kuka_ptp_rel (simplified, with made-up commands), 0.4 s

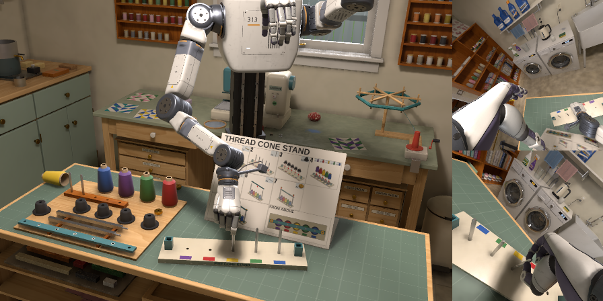R joints 28 21 -42 71 3 -53 51, 635 -197 84, 6 -1 -100, 98 -18 7, 0, tips 18 36 106, 19 55 107, 7 45 64, -10 43 57, -22 42 52. L joints 111 2 -77 78 71 -98 73, 557 -96 634, 0 0 -100, -100 0 0, 96, tips 15 12 123, 21 -106 124, 4 -106 125, -13 -107 122, -28 -104 102. Torso joints 926. Base. Camera 1739 -423 840, -90 16 -40, 17 99 2

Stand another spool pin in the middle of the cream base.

R: PTP_REL {A1 0.04, A2 0.01, A3 0.05, A4 -0.12, A5 0.08, A6 0.10, A7 -0.10}
R: SET_thumb({thumb_x -0.8, thumb_y -5.3, thumb_z 1.7})
R: SET_index({index_x -1.0, index_y 5.2, index_z 2.8})
L: PTP_REL {A1 0.00, A2 -0.03, A3 -0.01, A4 -0.07, A5 -0.01, A6 0.01, A7 -0.03}
